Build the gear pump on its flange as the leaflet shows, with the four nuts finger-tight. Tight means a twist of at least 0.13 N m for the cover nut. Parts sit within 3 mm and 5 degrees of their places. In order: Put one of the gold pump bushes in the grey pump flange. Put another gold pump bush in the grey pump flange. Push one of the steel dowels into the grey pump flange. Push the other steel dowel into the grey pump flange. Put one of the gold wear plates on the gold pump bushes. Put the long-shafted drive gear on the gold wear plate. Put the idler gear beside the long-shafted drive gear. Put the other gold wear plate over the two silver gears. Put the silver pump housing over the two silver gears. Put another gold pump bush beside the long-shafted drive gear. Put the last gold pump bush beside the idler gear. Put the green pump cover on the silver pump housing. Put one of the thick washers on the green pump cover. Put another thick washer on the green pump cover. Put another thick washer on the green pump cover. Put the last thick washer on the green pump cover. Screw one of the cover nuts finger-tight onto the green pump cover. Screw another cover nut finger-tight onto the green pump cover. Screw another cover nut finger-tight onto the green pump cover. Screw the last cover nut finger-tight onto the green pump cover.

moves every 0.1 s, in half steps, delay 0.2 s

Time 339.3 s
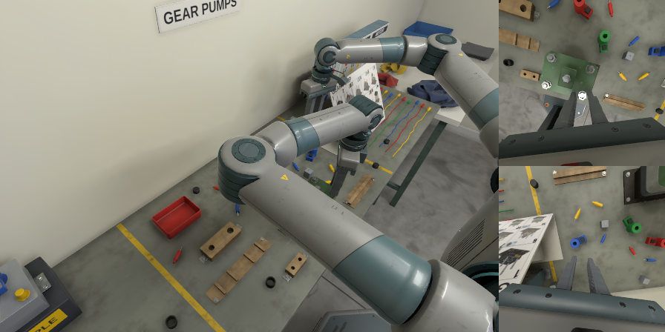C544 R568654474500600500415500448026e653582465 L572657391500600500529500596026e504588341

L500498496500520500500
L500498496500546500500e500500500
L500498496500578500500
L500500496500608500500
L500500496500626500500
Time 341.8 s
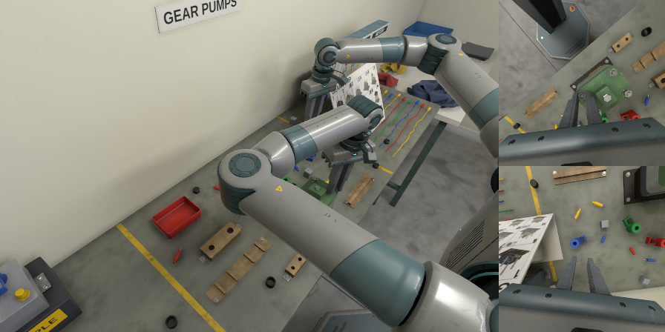C544 R568654474500600500415500448026e653582465 L572657392500600500401500489016e504597342

L498500496501638502500
L500500496501614502500
L500498496500570500500
hold
hold
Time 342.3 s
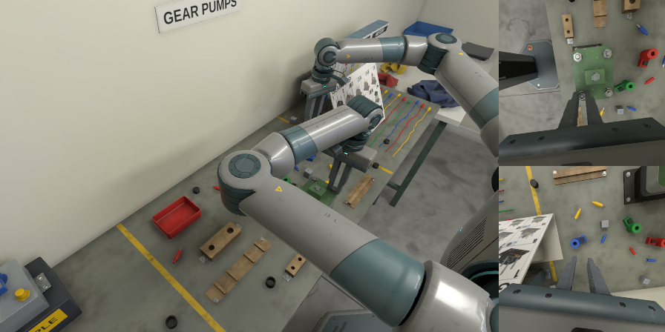C544 R568654474500600500415500448026e653581465 L572657392500600500429500571016e504598342

hold
hold
L500498496500498500511
L500498496500490500500
L500498496500466500500
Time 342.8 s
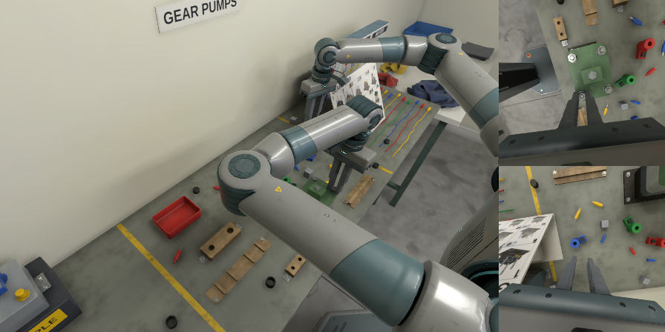C544 R568654474500600500415500448026e653581465 L572657391500600500432500573027e504598342

L499498498500438500500
L499498498500406500500
L501498497500382500500
L501498497500370500500e499492498
L501498497500364500500
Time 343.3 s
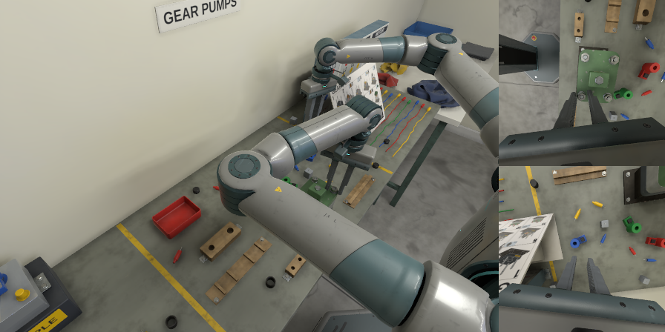C544 R568654474500600500415500448026e653581465 L572657391500600500405500531027e504598342

L501498497500362500500
L500498496500362500500
L498500496500362500500
L498500496500362500500
L501498497500362500500
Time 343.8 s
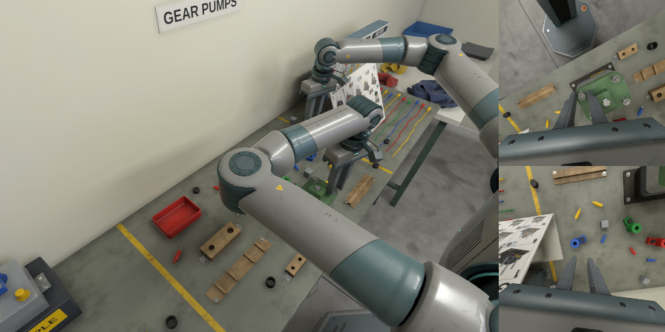C544 R568654474500600500415500448026e653582465 L572657391500600500431500428027e504596341

L501498497500362500500
L501498497500364500500e504488503
L501498497500364500500
L501498497500362500500
L501500497500362500500
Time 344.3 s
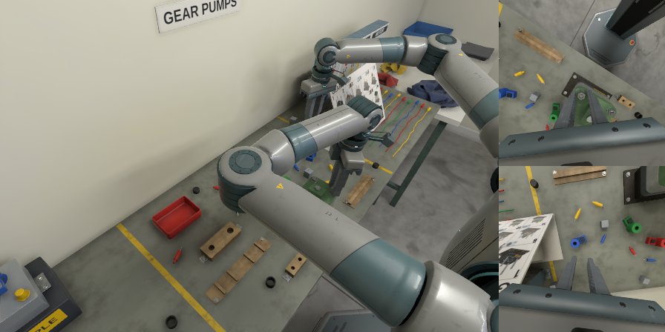C544 R568654474500600500415500448026e653581465 L572657391500600500516500401027e504594341

L501498497500362500500
L501498497500362500500
L500498496500362500500e499490498
L500498496500362500500
L498498496500362500500
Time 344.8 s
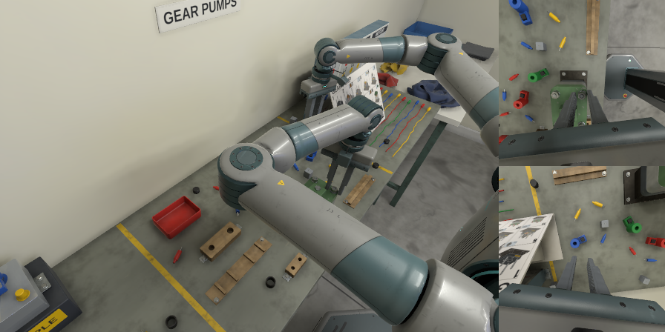C544 R568654474500600500415500448026e653581465 L572658391500600500596500473027e504593342

L501498497500362500500
L501498497500362500500
L501498497502362499500e498488496
L501498497502362499500
L500498496502370499500
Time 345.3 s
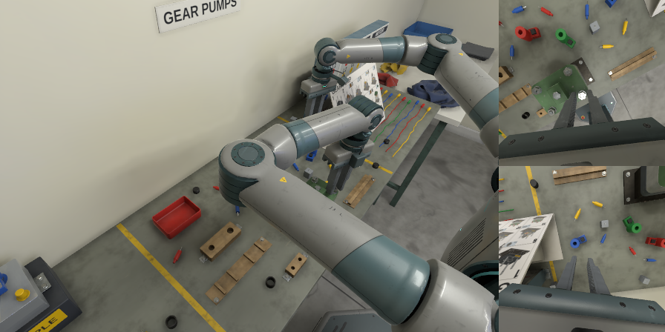C544 R568654474500600500415500448026e653582465 L572657392499600500579500561027e504590341

L501498497499408498500
hold
L499498498500484500500
hold
hold
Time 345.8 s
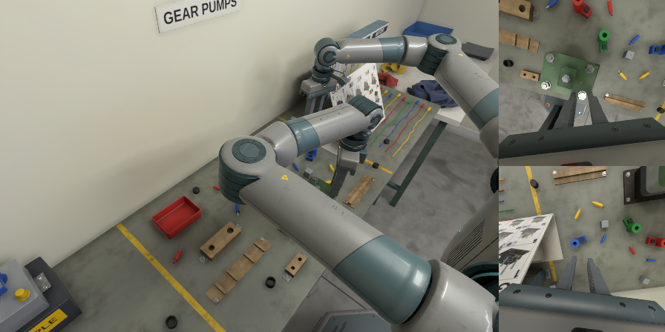C544 R568654474500600500415500448026e653582465 L572658392500600500529500596027e504589341

hold
L500498496500502500473
L500498496500510500500
L501498497500534500500
L500498496500562500500
L500498496500594500500
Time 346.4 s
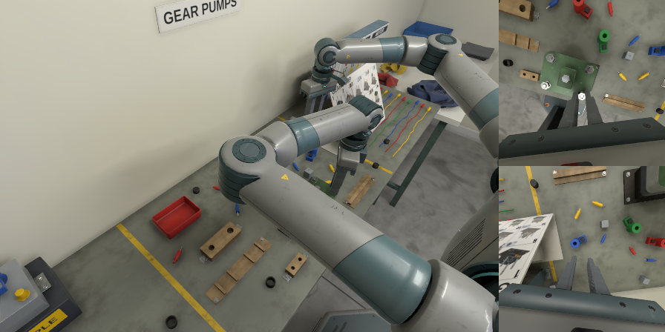C544 R568654474500600500415500448026e653582465 L572657392500600500536500593016e504589341

L500498496500618500500
L500498496500632500500e497512499
L499498494500636500500
L499498494500636500500
L499498494500638500500
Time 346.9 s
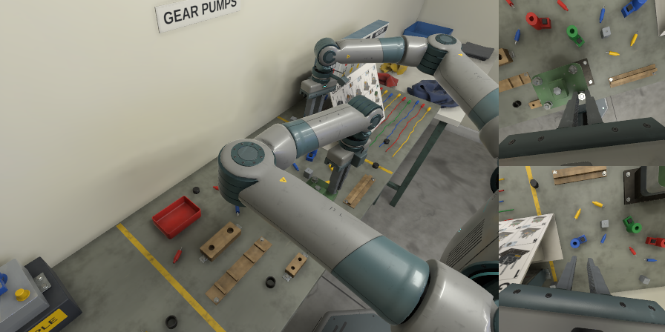C544 R568654474500600500415500448026e653582465 L572657392500600500589500545016e504591341

L499498494500638500500
L499498494501638502500
L499498494501638502500e500504500
L499498494501638502500
L499498494499638503500
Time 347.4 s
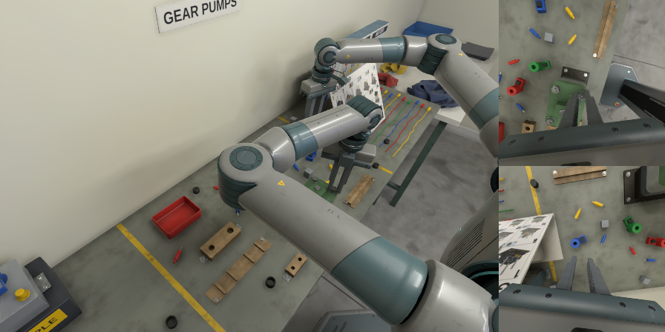C544 R568654474500600500415500448026e653582465 L572658392500600500585500447016e503594341

L497498495499638503500
L497498495501638502500
L497498495500638500500
L497498495500638500500
L497498495501638502500e500502500
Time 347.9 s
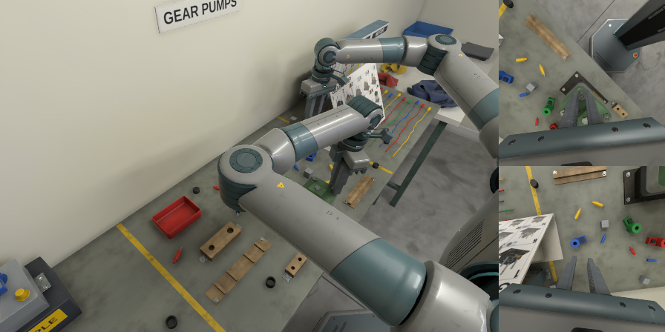C544 R568654474500600500415500448026e653582465 L572658392500600500498500400016e504596341

L497498495501638502500
L498498496501638502500
L498498496501638502500
L498498496500638500500
L498498496500636500500
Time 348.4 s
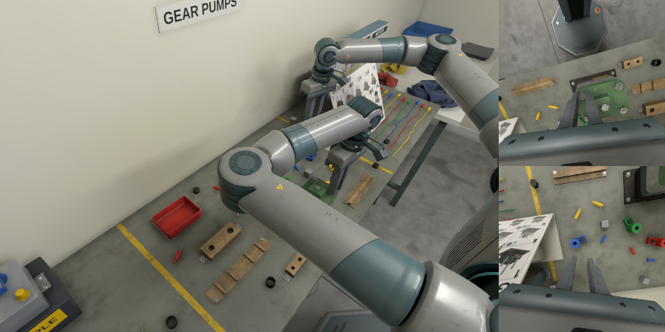C544 R568654474500600500415500448026e653582465 L572658392500600500413500451016e504597342

L498498496501636502500
L498498496501638502500
L500498496500630500500
L500498496500592500500
L500498496500548500500
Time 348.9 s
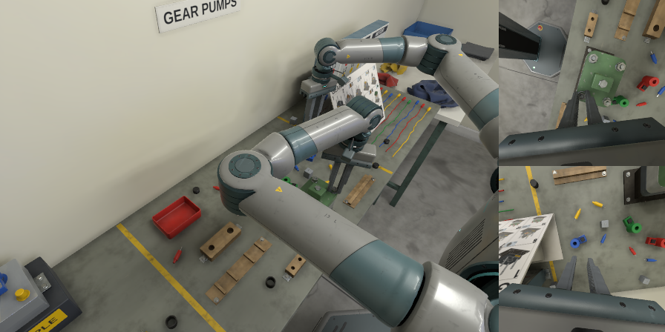C544 R568654474500600500415500448026e653582465 L572658392500600500413500549016e504599342

hold
hold
hold
hold
L500498496500498500511
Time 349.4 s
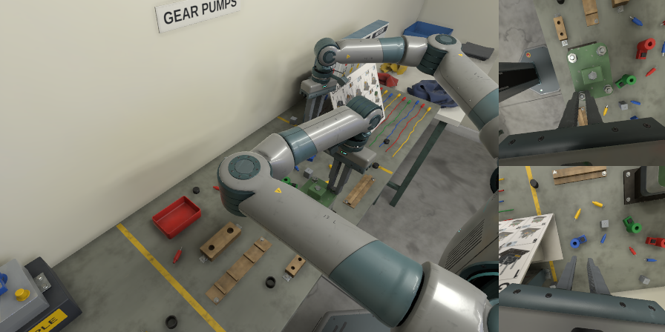C544 R568654474500600500415500448026e653582465 L572658392500600500432500573016e504599342

L500498496500492500500
L498498496500468500500e500496500
L499498498500438500500
L499498498500406500500
L501500497500382500500
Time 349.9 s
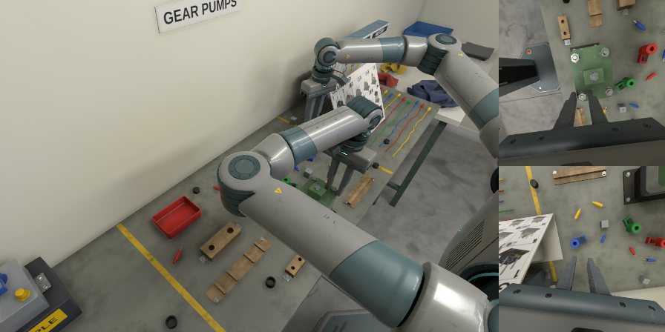C544 R568654474500600500415500448026e653582465 L572658391500600500421500561027e504598342

L501498497500368500500
L501498497500364500500e500494500
L501498497500362500500
L500498496500362500500
L500500496500362500500
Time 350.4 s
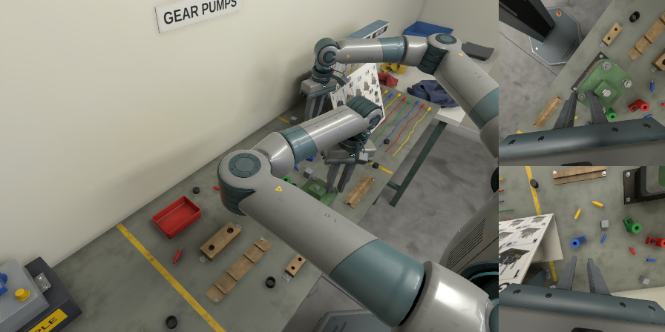C544 R568654474500600500415500448026e653581465 L572658392500600500408500462027e504597342

L500498496500362500500
Re493502499 L501498497500362500500e500490500
L501498497500362500500
L501498497500362500500
L501498497500364500500
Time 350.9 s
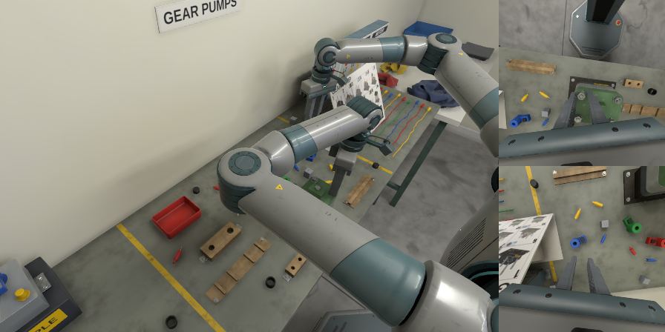C544 R568654474500600500415500448026e653581465 L572658391500600500476500403027e504596341

L499498498500364500500
L499498498500362500500
L499498498500362500500
L500498496500362500500e499488498
L500498496500362500500
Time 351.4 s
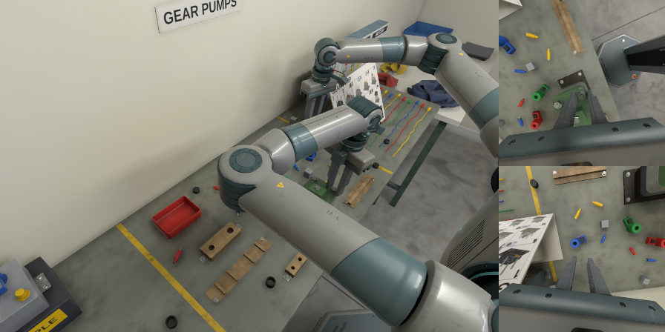C544 R568654474500600500415500448026e653581465 L572658392500600500577500437027e504594341

L500498496500362500500
L501498497500362500500
L501498497500362500500
L501498497500362500500
L501498497500362500500
